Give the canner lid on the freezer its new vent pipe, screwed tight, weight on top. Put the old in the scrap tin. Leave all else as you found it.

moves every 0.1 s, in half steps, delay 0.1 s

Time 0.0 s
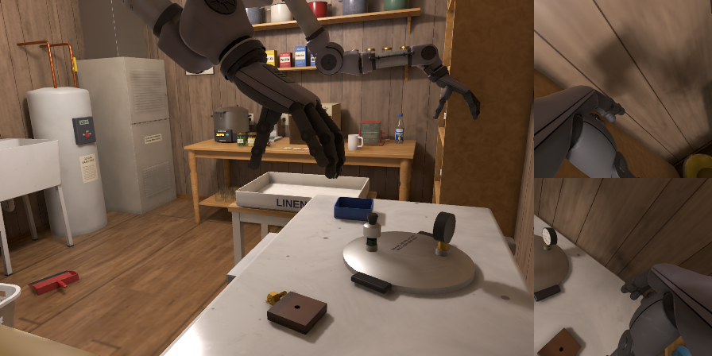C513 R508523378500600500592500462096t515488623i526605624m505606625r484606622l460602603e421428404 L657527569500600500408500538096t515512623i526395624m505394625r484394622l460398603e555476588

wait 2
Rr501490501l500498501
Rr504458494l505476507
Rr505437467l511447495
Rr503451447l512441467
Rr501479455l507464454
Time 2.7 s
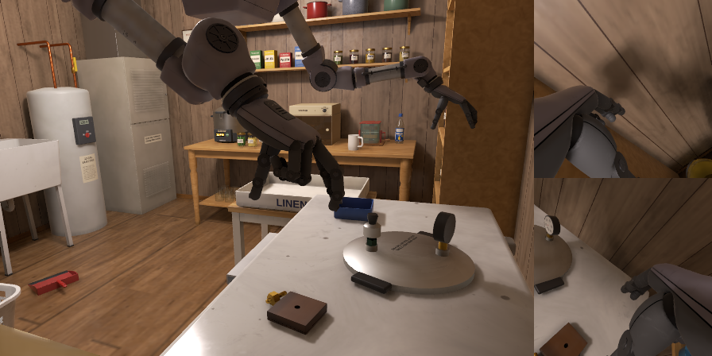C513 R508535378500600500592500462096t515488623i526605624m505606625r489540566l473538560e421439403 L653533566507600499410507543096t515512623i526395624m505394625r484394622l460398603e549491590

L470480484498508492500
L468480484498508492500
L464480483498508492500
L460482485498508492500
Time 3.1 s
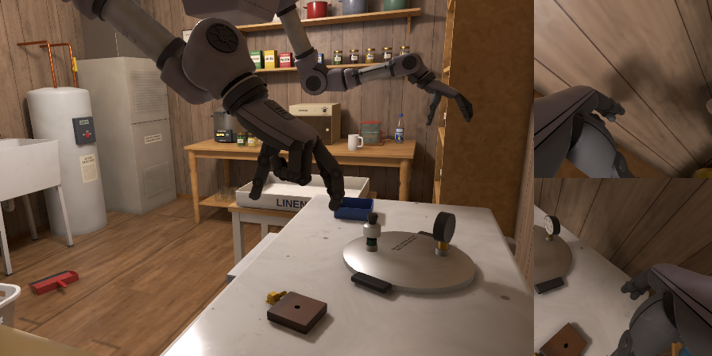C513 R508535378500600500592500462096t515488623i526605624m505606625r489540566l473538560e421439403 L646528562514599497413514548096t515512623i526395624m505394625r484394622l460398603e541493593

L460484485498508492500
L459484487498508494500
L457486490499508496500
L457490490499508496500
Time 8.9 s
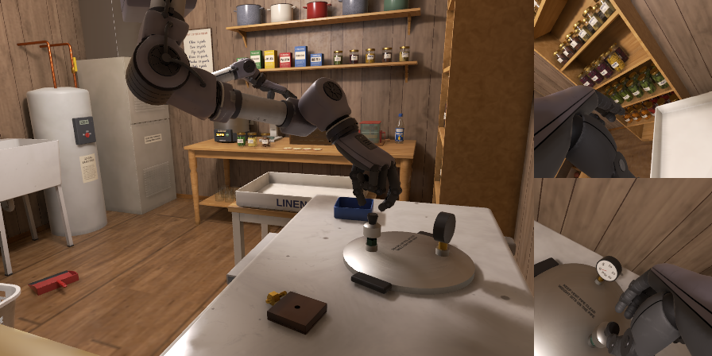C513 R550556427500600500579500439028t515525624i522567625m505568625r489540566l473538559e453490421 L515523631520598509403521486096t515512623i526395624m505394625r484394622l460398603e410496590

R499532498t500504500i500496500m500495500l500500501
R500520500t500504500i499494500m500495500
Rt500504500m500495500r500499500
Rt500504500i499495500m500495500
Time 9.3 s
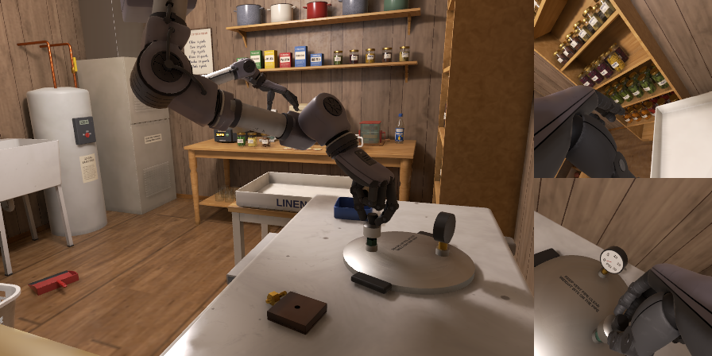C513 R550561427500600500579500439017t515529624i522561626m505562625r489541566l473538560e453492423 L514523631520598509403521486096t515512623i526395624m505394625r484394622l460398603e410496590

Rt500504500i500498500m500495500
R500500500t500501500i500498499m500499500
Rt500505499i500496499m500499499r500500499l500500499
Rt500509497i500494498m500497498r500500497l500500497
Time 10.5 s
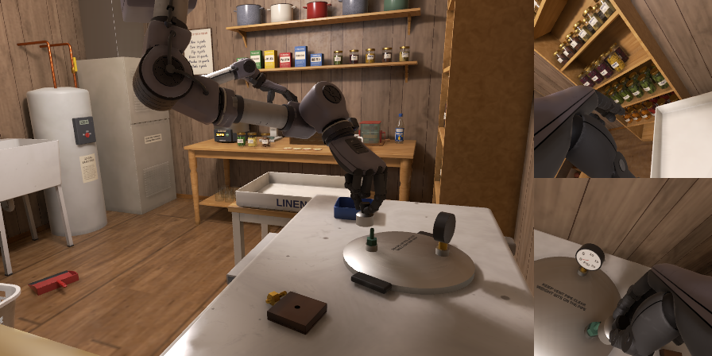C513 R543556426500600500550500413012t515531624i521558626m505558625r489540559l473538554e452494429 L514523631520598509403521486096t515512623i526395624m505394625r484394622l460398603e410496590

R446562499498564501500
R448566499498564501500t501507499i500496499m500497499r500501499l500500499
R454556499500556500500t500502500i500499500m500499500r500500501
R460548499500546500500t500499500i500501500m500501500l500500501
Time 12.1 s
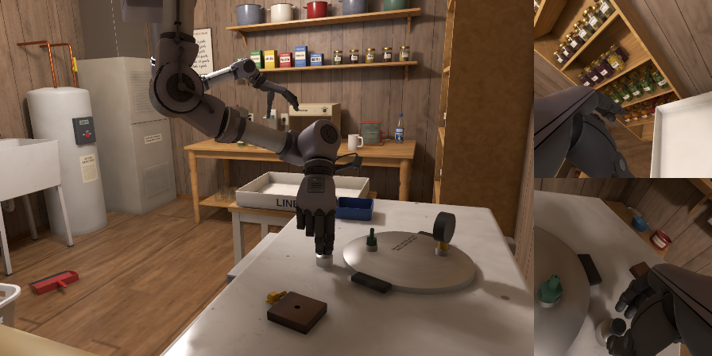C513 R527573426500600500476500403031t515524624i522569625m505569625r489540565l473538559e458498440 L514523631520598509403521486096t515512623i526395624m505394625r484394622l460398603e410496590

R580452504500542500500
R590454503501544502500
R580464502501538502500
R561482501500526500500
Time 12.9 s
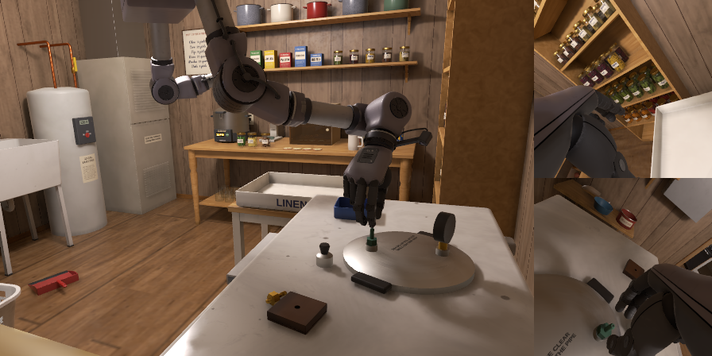C513 R550561427500600500439500421031t515524624i522569625m505569625r489540566l473538559e486496443 L515523631520598509403521486096t515512623i526395624m505394625r484394622l460398603e410496590

hold
R500510500500510500500
R499526496499524502500i500501500
R499534496498526501500t500503500i500497500m500496500
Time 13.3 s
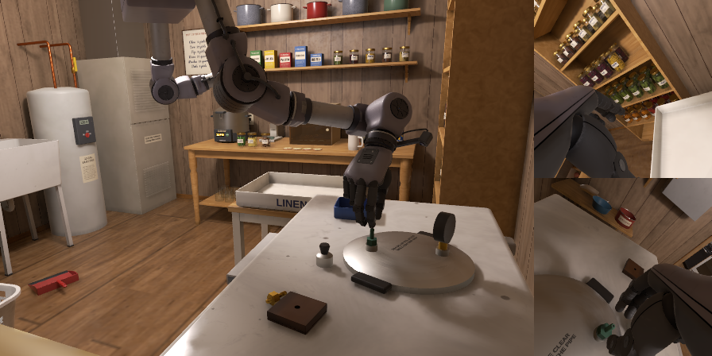C513 R550563427500600500435500424031t515524624i522569625m505569625r489540566l473538559e489496444 L514523631520598509403521486096t515512623i526395624m505394625r484394622l460398603e410496590

R499534498500518500500t500504500i500496500m500495500
R498532501t500504500m500495500
R501528502500502500500t500504500i500496500m500495500
R500520500t500504500i500496500m500495500
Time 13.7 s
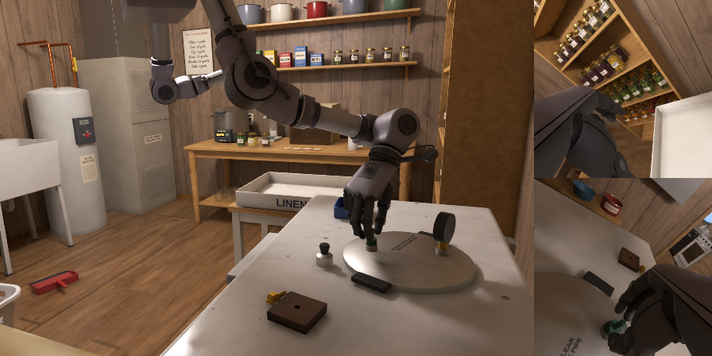C513 R550571426499600500427499432022t515528624i522566625m505564625r489540566l473538559e493495447 L514523631520598509403521486096t515512623i526395624m505394625r484394622l460398603e410496590

R500508500t500504500i500496500m500495500
R500502500t500504500i500496500m500499500
Rt500499500i500496500m500501500
Rt501507498i500497499m500495498
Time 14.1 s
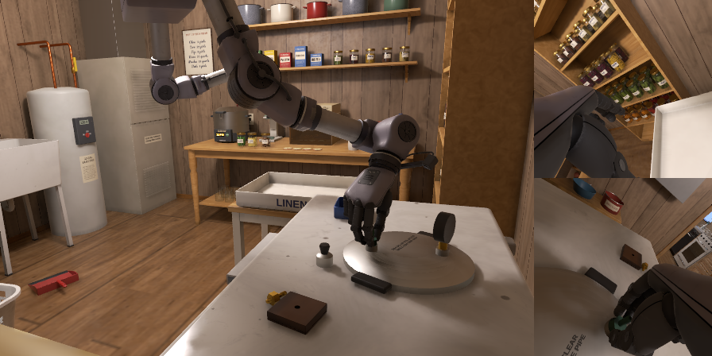C513 R550572426499600499426499432016t515530624i522561626m505561626r489540566l473538559e493495447 L514523631520598509403521486096t515512623i526395624m505394625r484394622l460398603e410496590

Rt502519494i499492497m500489496r500500498l500500498
Rt503525491i499489496m500487495r500500497
R502500499500490500500i499489496m500489495r500500497l500500497
R502502499500476500500i499488496m500489495r500500497
R502504499500460500500t502525490i499487495m500488494r500500497l500500498
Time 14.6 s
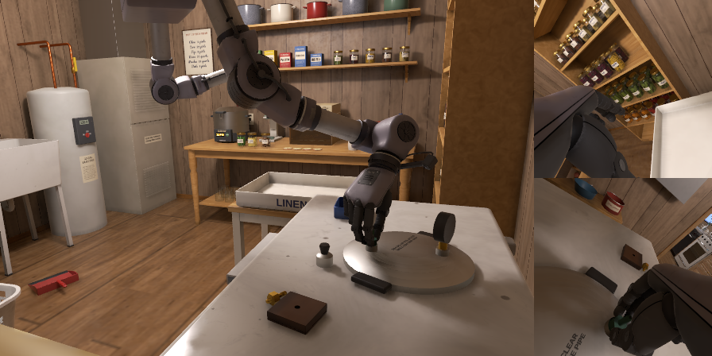C513 R550573426499600500430499428012t515533624i522561625m505559625r489540563l473538557e491496447 L514523631520598509403521486096t515512623i526395624m505394625r484394622l460398603e410496590

R502508499499448498500t502528488i499485494m500486493r500500497l500500498
R502510499501438498500t501531486i499482493m500485493r500500497l500500498
R502508499502432499500t499532486r500501497l500501498
R502508499500430500500i498481493l500501498
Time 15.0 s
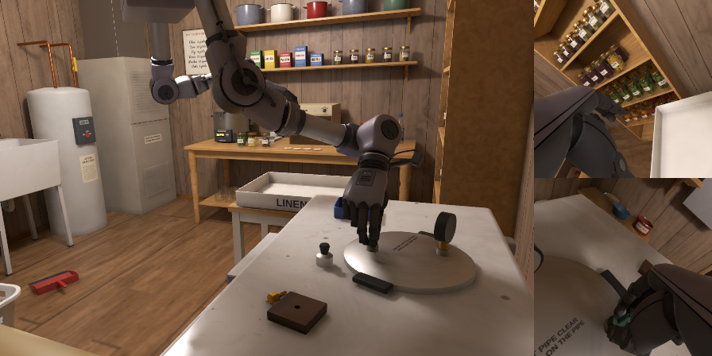C513 R550573426499600500464500407010t521534624i522562625m505556624r489540559l473538554e480498446 L514523631520598509403521486096t515512623i526395624m505394625r484394622l460398603e410496590

R502508499499430498500t495531486r500501498l500501498
R502508501501428498500
R502508501502428499500t494531485r500501499l500501499
R501508504502446499500
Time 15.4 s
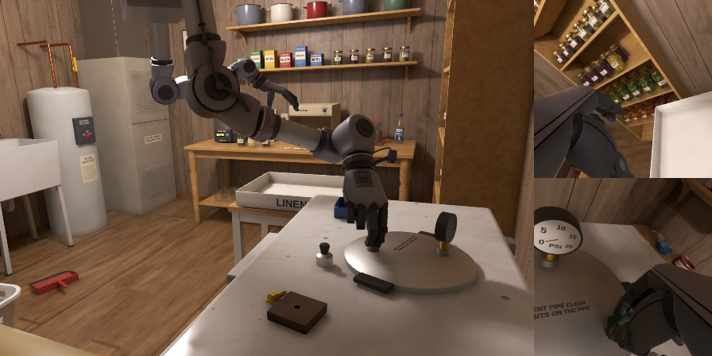C513 R550573426499600499515499401011t518534624i522562625m505558625r488541557l473539552e468499441 L514523630520598509403521486096t515512623i526395624m505394625r484394622l460398603e410496590

R499510502502474499500
Rt504530486m500484492r500501499l500501499
hold
R494508502
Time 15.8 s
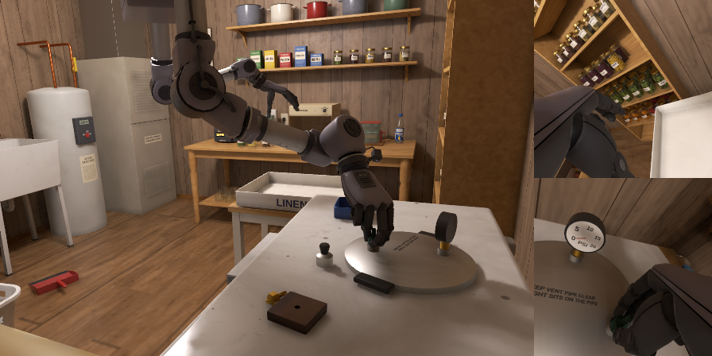C513 R551573426500600499532499405011t511534623i522560625m505558625r488542556l472540551e466499439 L515523630520598509403521486096t515512623i526395624m505394625r484394622l460398603e410496590

R494506502500488500500t506527488i499486494m500486493
R496502501500450500500t505523491i499488495m500488495
R496498499502414501500t505520493i499489496m500490496
R495498497502396501500t504517495i499490497m500491497
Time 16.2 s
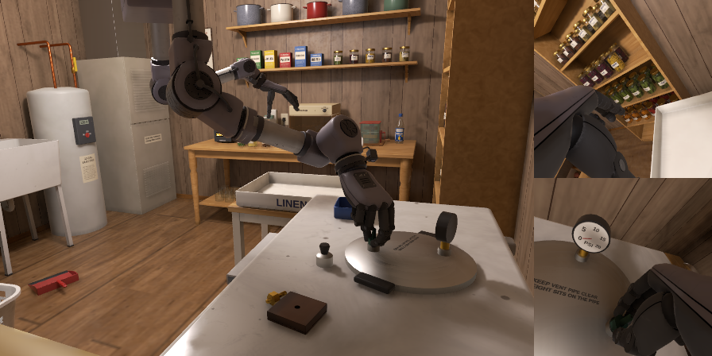C513 R551573427500600499554500416011t512534623i522561625m505559625r488543555l472541551e459497433 L515523631520598509403521486096t515512623i526395624m505394625r484394622l460398603e410496590

R494498495500392500500t503515495i499490497m500492497
R495498497500392500500t503515495i499491497
R495500497502400499500t502514496m500493497
R496498495502410499500t502513496
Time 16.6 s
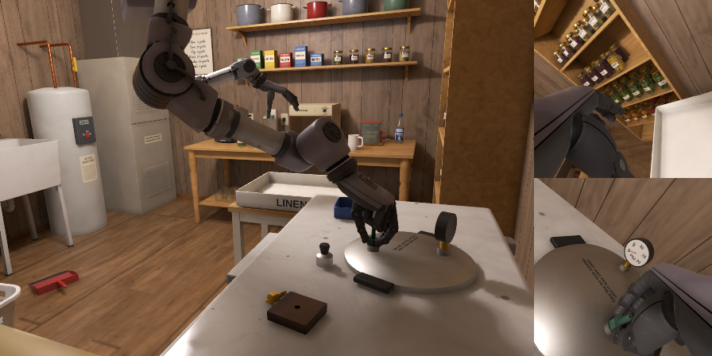C513 R550573426499600499598501479012t514533624i522562625m505558625r488543555l472541551e454489417 L515523631520598509403521486096t515512623i526395624m505394625r484394622l460398603e410496590

R496498495502422499500
R496500495500426500500m500494497
R498500494500428500500t501512496i499491497
R498500492500428500500
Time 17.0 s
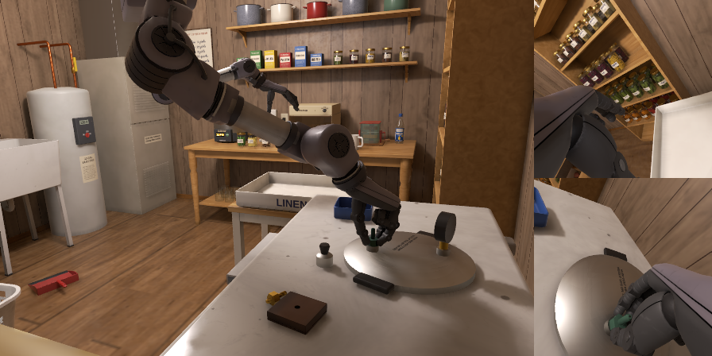C513 R550573426500600499593500537012t514533624i522562625m505558625r488543555l472541551e460482406 L515523631520598509403521486096t515512623i526395624m505394625r484394622l460398603e410496590

R498500492501426502500
R498500494501422502500
R501500496501418502500
R501498496501410502500
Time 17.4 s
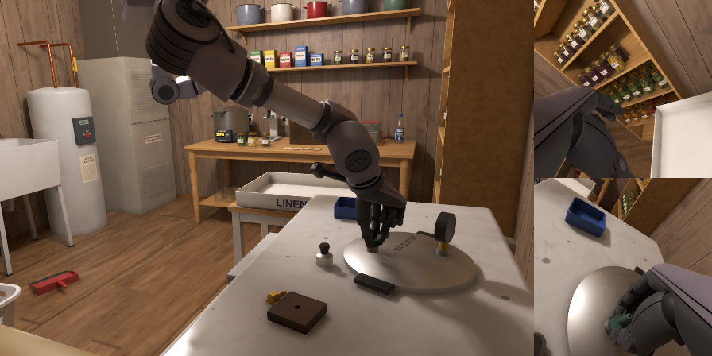C513 R550573425500600499559501581012t514533624i522562625m505558625r488543555l472541551e474477402 L515523631520598509403521486096t515512623i526395624m505394625r484394622l460398603e410496590

R503498495501400502500
R503500495501394502500
R503498497500390500500
R504498499500390500500
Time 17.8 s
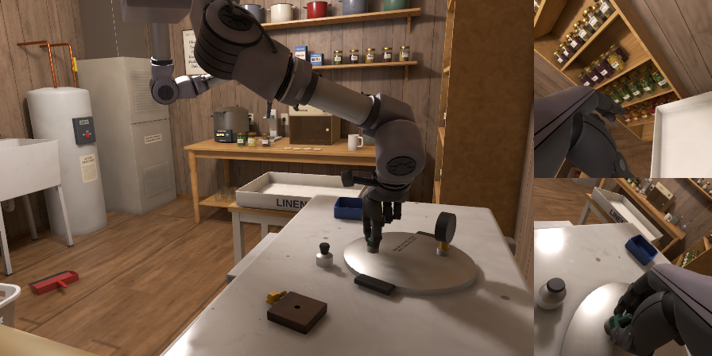C513 R550573425500600500489500599012t514533624i522562625m505558625r488543555l472541551e492481414 L514523631520598509403521486096t515512623i526395624m505394625r484394622l460398603e410496590

R506500498499390502500
R506498498499390502500t501506499i500495499m500497499
R506498500499390502500t500499500i500499500m500500501
R505498503498400501500i500501500m500501500
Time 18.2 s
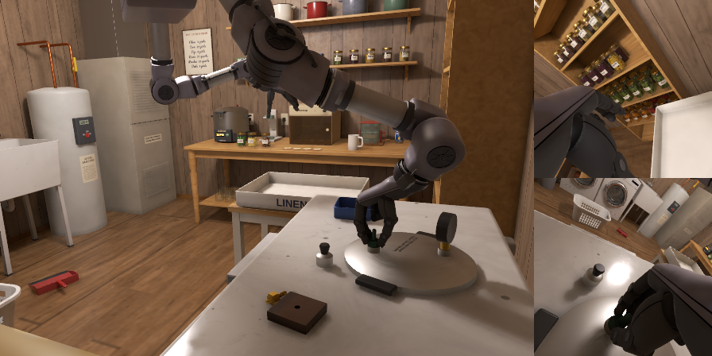C513 R551572424500600501420500560013t514533624i522563626m505559625r488543555l472541551e509483433 L514523631520598509403521486096t515512623i526395624m505394625r484394622l460398603e410496590

R505498503498420501500t500499500
R502498499498448501500t500499500i500499499m500501499
R502498499498478501500t500498500i500499499m500501500
R501500498498494501500t500495500i500502499m500506500r500500501
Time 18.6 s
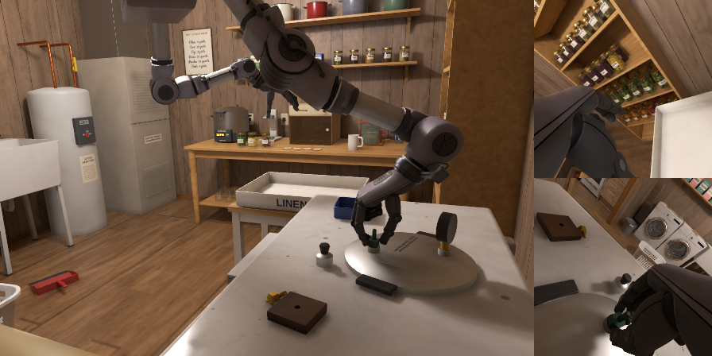C513 R551572425500600501401500514017t514532624i522567626m505560625r488543555l472541551e509485441 L514523631520598509403521486096t515512623i526395624m505394625r484394622l460398603e410496590

Rt500494500i500503499m500510499r500498505l500499504
Rm500510499r500497506
R500500500500510500500m500505500r500498506l500499504
R498500501500538500500i500499501m500500501r500500505l500499504
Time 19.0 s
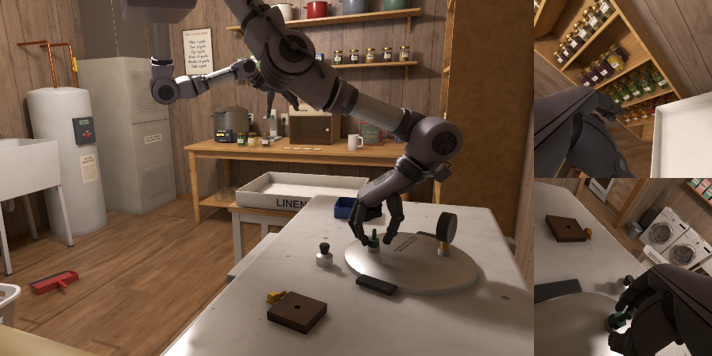C513 R551572425500600500401500514029t514526624i523569625m505570624r489540561l472540554e510485441 L514523631520598509403521486096t515512623i526395624m505394625r484394622l460398603e410496590

R498500499500570500500t501499501m500498501r500500504l500499504
R495500497500596500500i500499500r500500503l500499503
R496500499500610500500l500499502
R494500502502616499500
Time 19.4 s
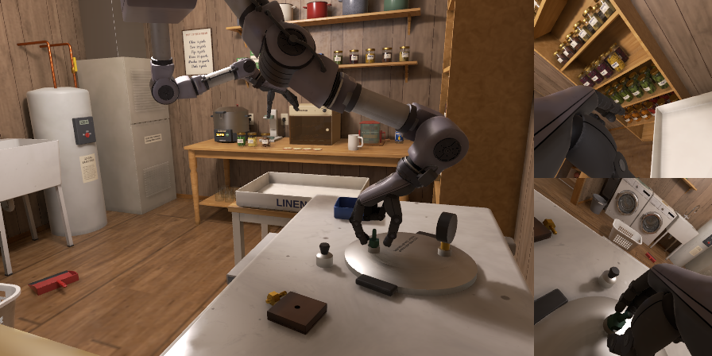C513 R551572425500600499423501564029t515525625i522568625m505569625r489540566l473538559e505483428 L515523631520598509403521486096t515512623i526395624m505394625r484394622l460398603e410496590

R494498502501620498500
R495498504501618498500
R497498505504616499500
R497498505504608499500
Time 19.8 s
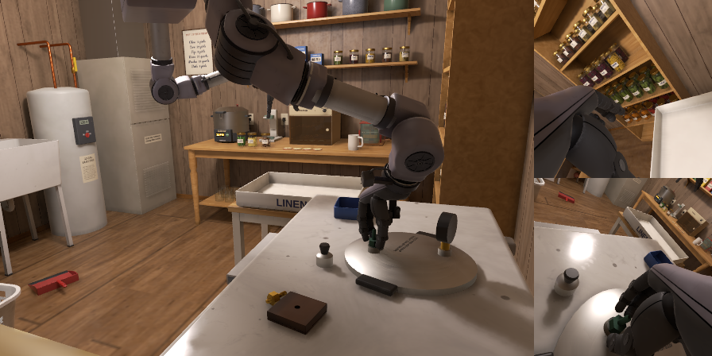C513 R550572425500600498502502600029t515525625i522568625m505569625r489540566l473538559e484480407 L514523630520598509403521486096t515512623i526395624m505394625r484394622l460398603e410496590

R499500502503602497500
R497500503501594498500
R499500502501580498500
R501498504501574496500
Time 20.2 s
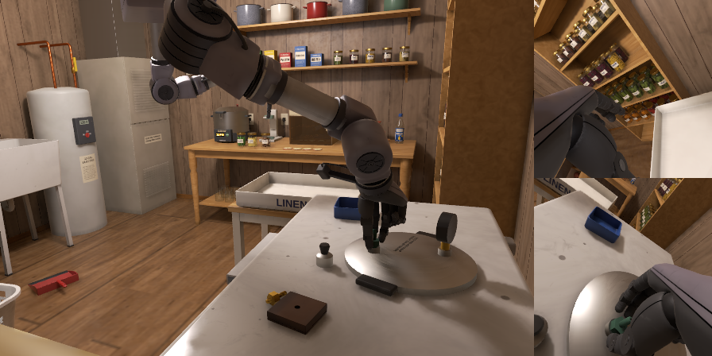C513 R550572425498600499568502574029t515525625i522568625m505569625r489540566l473538559e468478402 L514523631520598509403521486096t515512623i526395624m505394625r484394622l460398603e410496590

R501498504501574496500
R499500504501572498500
R502500506501572498500
R503500503499574498500
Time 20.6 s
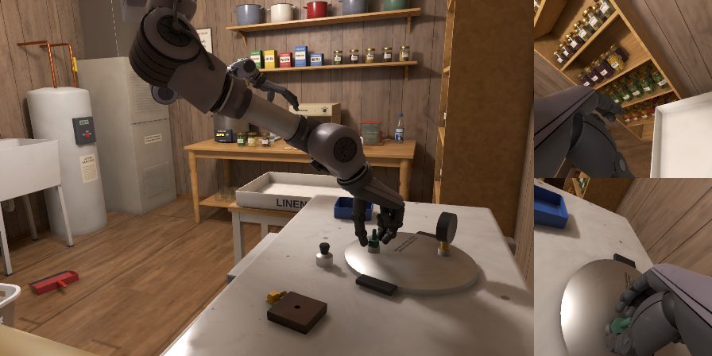C513 R550572426499600500596501528029t515525625i522568625m505569625r489540566l473538559e457484410 L514523631520598509403521486096t515512623i526395624m505394625r484394622l460398603e410496590

R502500501498580499500
R502500501498586499500
R504500501499598498500
R504500499499608498500
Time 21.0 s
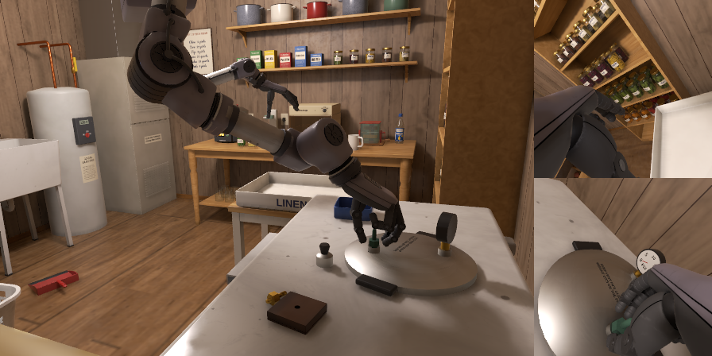C513 R551572426499600500595501468029t515525625i522568625m505569625r489540566l473538559e455492423 L514523631520598509403521486096t515512623i526395624m505394625r484394622l460398603e410496590

R503500497499618498500
R503500497498616501500
R503500497498620501500
R501498498498618501500t500502500m500499500
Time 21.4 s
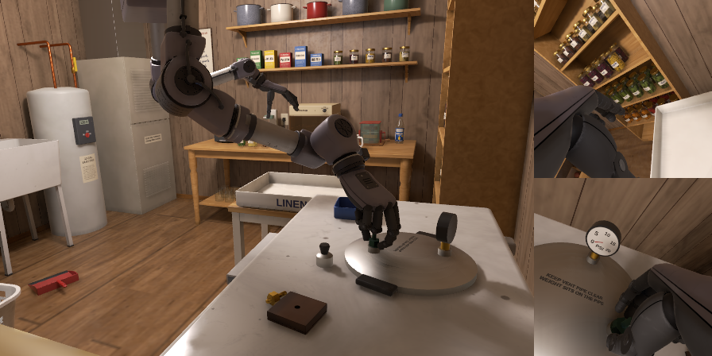C513 R552572425500600500537500407029t515525625i522568625m505569625r489540566l473538559e467498439 L514523631520598509403521486096t515512623i526395624m505394625r484394622l460398603e410496590

R499498496499618502500t500505500i500496500m500495500
R499498496501618502500t500506500m500495500
R499498496499602502500t500506500i500496500m500495500
R497498497499578502500t500505500i500496500m500495500
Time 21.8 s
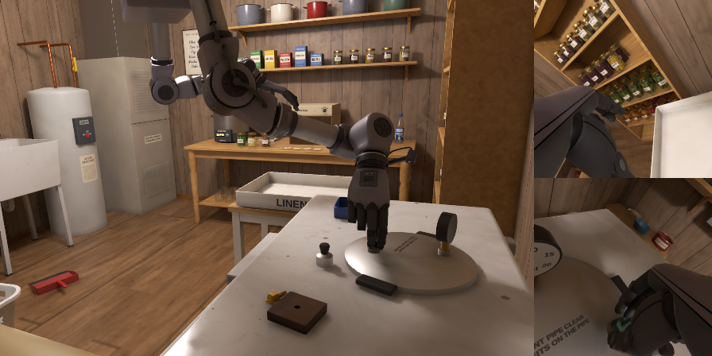C513 R552572424501600500453501412020t515530625i522565625m505564626r489540566l473538559e488496445 L515523631520598509403521486096t515512623i526395624m505394625r484394622l460398603e410496590

R498500499499548502500t500505500i500496500m500494500
R498500501501520502500t500501499i500495500m500499499
Ri500495500
Rt500500499i500495500
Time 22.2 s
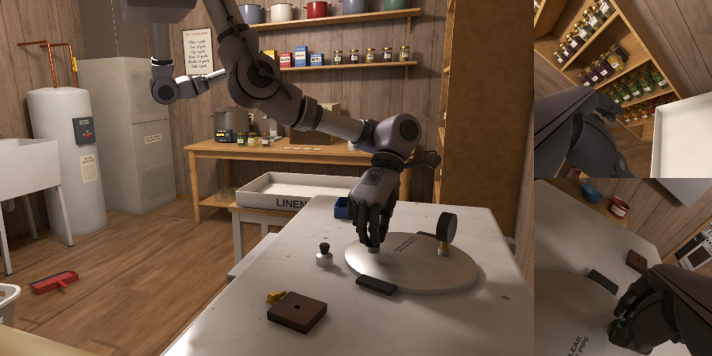C513 R551572424500600500429500429015t515532625i522560625m505563626r489540566l473538559e493495446 L515523631520598509403521486096t515512623i526395624m505394625r484394622l460398603e410496590

R500500500i500495500
R500500500500478500500t500505499i500499499m500497499
R501500502500446500500t501511497i500497498m500495498r500500497l500500498
R499500504500418500500t501514496i500496498m500493498
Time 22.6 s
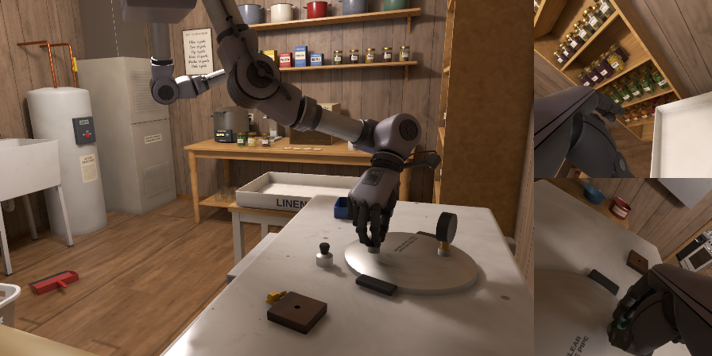C513 R551572424500600500439500421012t515532624i521557625m505562625r489540566l473538559e489496446 L515523631520598509403521486096t515512623i526395624m505394625r484394622l460398603e410496590

R499500504500398500500t500513496i500495498m500493498r500500497l500500497
R499500502500386500500i500494498m500493497r500500497
R497500503499382498500l500500498
R497500503499384498500r500500497l500500498
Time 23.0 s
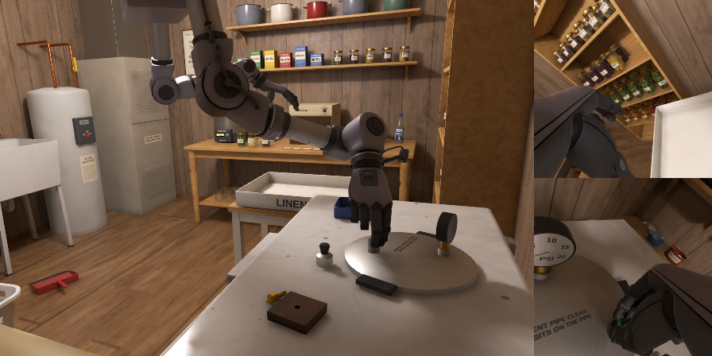C513 R552572425499600500511500401010t516534624i521557625m505561625r489540561l473538556e469498439 L515523631520598509403521486096t515512623i526395624m505394625r484394622l460398603e410496590

R496500501499384498500t499513496m500494498r500501497l500500498
R494500500499384498500
R494500500500382500500i500496499r500501498l500501498
R493500498500392500500
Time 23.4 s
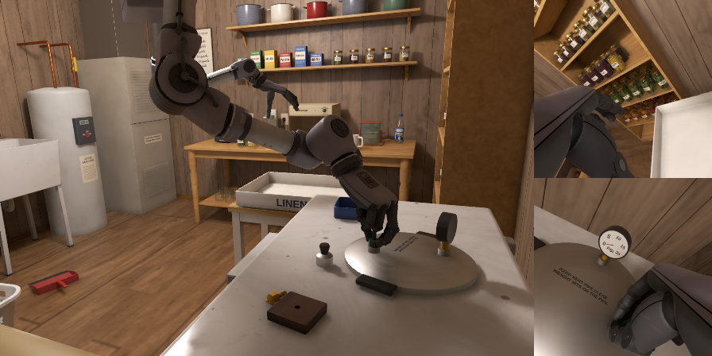C513 R551572426499600499583500445010t516534624i521556625m505561625r488541558l473538554e455492424 L514523631520598509403521486096t515512623i526395624m505394625r484394622l460398603e410496590

R494498495502404499500r500501498l500501498
R496500495502414499500
R496500495502420499500
R498500494500426500500t498512496i500495498r500501499l500501499
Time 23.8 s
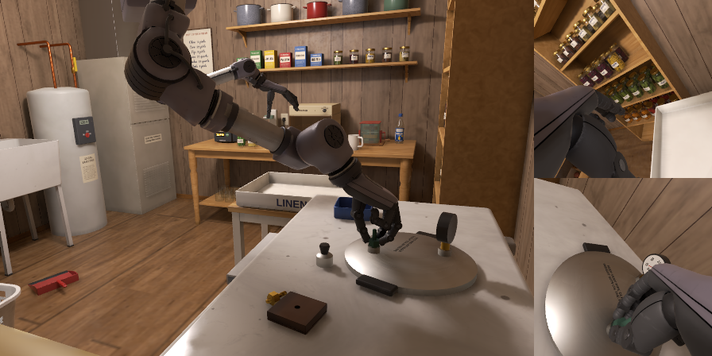C513 R550572426500600499599500511010t516535624i521557625m505561625r488542556l473539552e456485411 L514523631520598509403521486096t515512623i526395624m505394625r484394622l460398603e410496590

R498500494500428500500
R498500494500430500500
R498500494501426502500
R499500496501426502500
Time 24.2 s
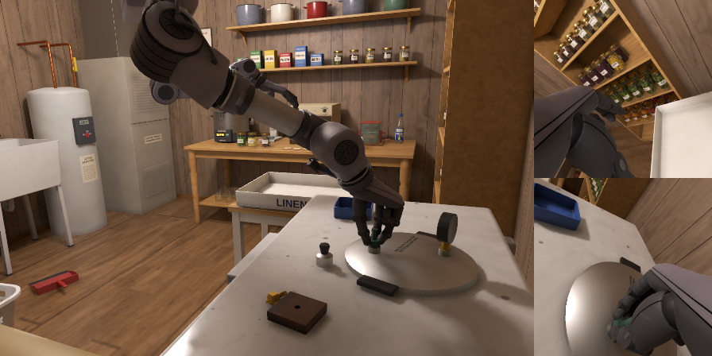C513 R549572425500600499579501561010t516535624i521557625m505562625r488543555l472540551e466477401 L514523631520598509403521486096t515512623i526395624m505394625r484394622l460398603e410496590

R501500496501418502500
R501500496501404502500
R503500495502394501500
R505500496502386501500
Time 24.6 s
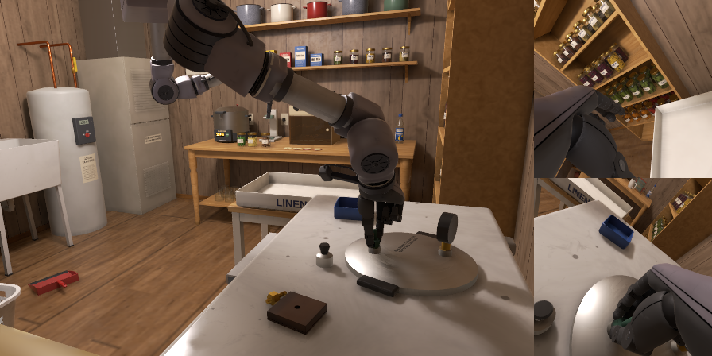C513 R549572424500600498525501597010t516535624i521557625m505562625r488543555l472540551e482478405 L514523631520598509403521486096t515512623i526395624m505394625r484394622l460398603e410496590

R505500496501382502500
R506500498499382502500
R506500500499384502500t499506498i500497499m500496498
R507498502499384502500t500501500i500499500m500499500
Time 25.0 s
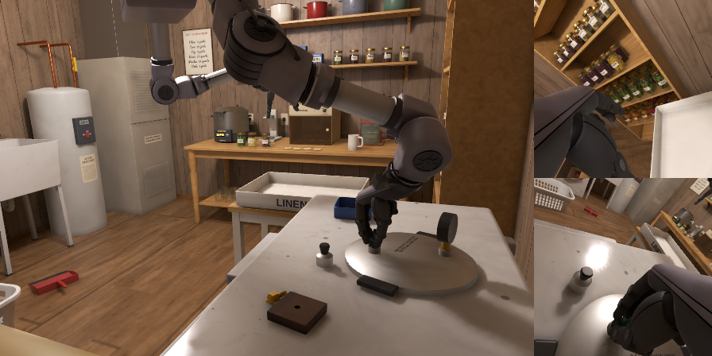C513 R549572423501600500442501581010t516535624i521557625m505562625r488543555l472540551e502483424 L514523630520598509403521486096t515512623i526395624m505394625r484394622l460398603e410496590

R506498505499392502500t500499500i500501500m500501500
R506500505499414502500
R503500503498444501500t499500500i500501500m500501500
R501498504498470501500t499500500i500501500m500502500
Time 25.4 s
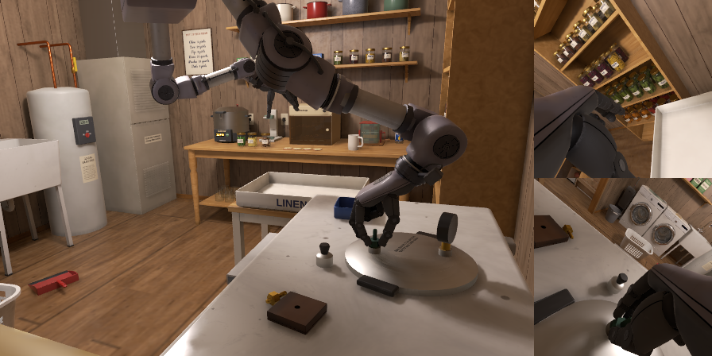C513 R550572423500600500403500524014t516533624i522559625m505563625r488543555l472540551e508485437 L514523630520598509403521486096t515512623i526395624m505394625r484394622l460398603e410496590

Rt499496500i500503500m500505500
Rt499493500i501509500m500506500r500498504l500499504
Rt498492499i501508500m500503500r500497506l501498505
Rt499496500r500497507l501498506
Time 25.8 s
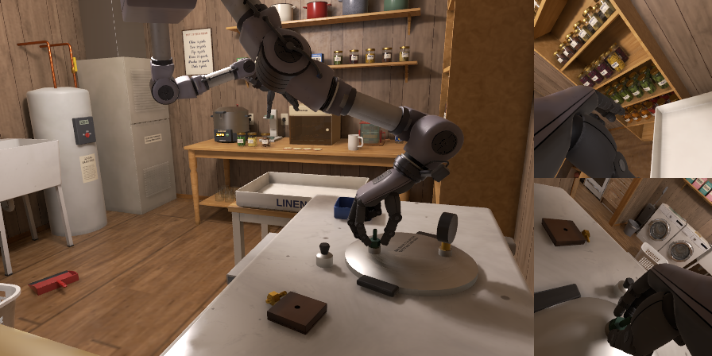C513 R550571423500600500401500516025t516527624i522565625m505569625r488541558l473539553e508486438 L514523631520598509403521486096t515512623i526395624m505394625r484394622l460398603e410496590

R502500499500504500500t500499500r500499506l500499504
R500502500500528500500t500501500r500500504l500500503
R498500499500558500500t500501500r500501503l500500502
R497500497500586500500
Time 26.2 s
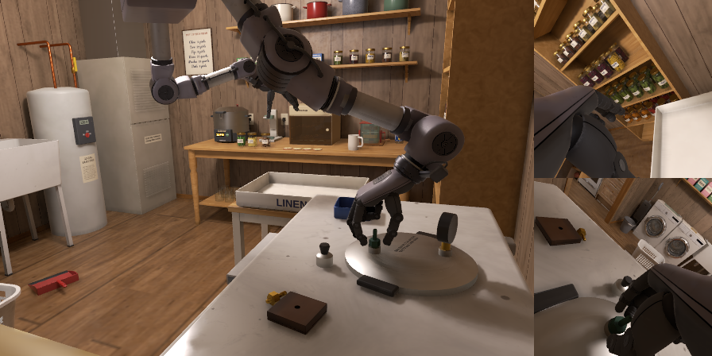C513 R550572424500600499405500531029t515525624i522569625m505569625r489540565l473538558e508485435 L515523631520598509403521486096t515512623i526395624m505394625r484394622l460398603e410496590

R496500499502604499500r500500501
R496500501502612499500
R496500501502614499500
R497500505502616499500
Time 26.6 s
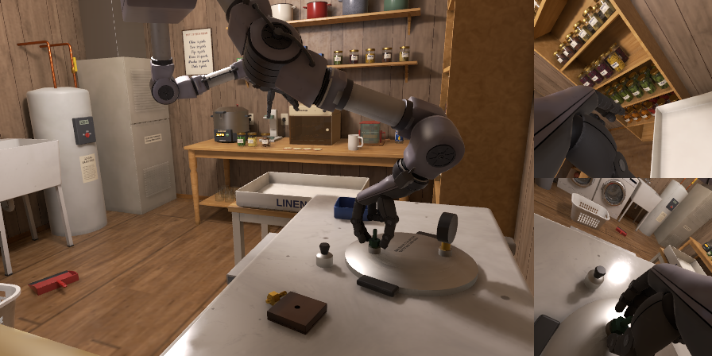C513 R550572423500600498453501588028t515525624i522569625m505569625r489540566l473537559e496482417 L514523631520598509403521486096t515512623i526395624m505394625r484394622l460398603e410496590

R497498505502616499500
R499498504503612497500
R499500504503610497500
R499500504501598498500
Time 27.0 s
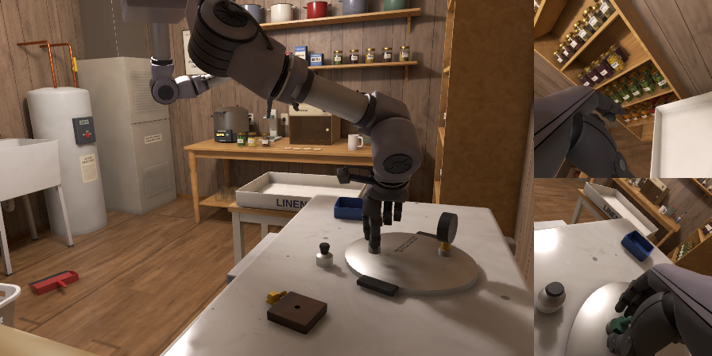C513 R550572424499600499526502597028t515525624i522569625m505569625r489540566l473537559e481478404 L514523631520598509403521486096t515512623i526395624m505394625r484394622l460398603e410496590

R499500504501584498500
R501500504501574498500
R503500503501574498500
R501498504501574498500
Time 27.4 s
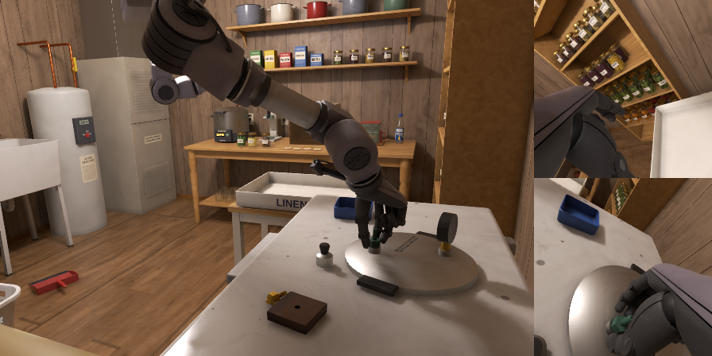C513 R550572424498600500583501555028t515525624i522569625m505569625r489540566l473537559e463480404 L515523630520598509403521486096t515512623i526395624m505394625r484394622l460398603e410496590

R502498506499572496500
R504500505499574496500
R503502503499578498500
R502500501500582500500
